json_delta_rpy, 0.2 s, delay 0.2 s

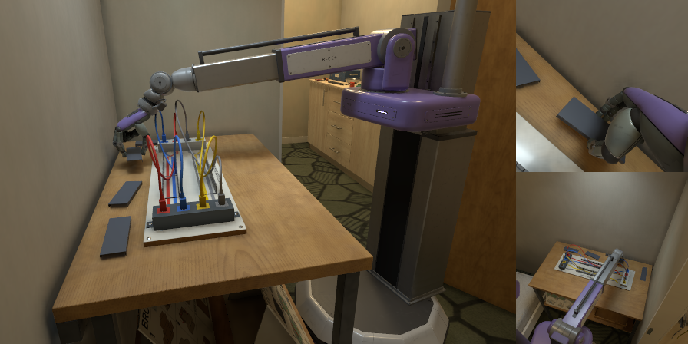R 831 -217 38, 1 0 -100, 100 -7 1, 38, tips 15 17 122, 24 70 123, 6 70 123, -8 28 66, -17 30 58. Base. Camera 897 877 349, -39 -85 -35, -91 41 0

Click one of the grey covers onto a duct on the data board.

{"arm": {"position": {"x": -10.4, "y": 37.5, "z": 13.6}, "rotation": {"roll": 2.9, "pitch": -0.5, "yaw": -0.8}, "grip": 0.25, "ring": {"ring_x": 0.1, "ring_y": 1.4, "ring_z": -1.6}}}
